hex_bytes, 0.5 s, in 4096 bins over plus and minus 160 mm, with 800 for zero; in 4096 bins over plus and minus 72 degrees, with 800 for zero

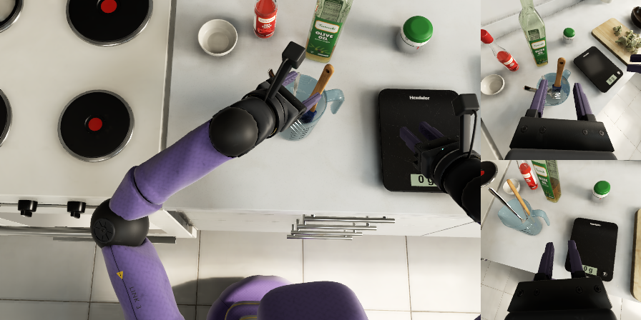R 278 705 234, -22 65 73, 96 1 28, 22. L 94 676 297, 59 56 59, 70 1 -71, 41. Camera 915, 0 97 26, 100 0 0

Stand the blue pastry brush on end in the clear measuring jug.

800800800800800800AB687C8045EA8057FF800024
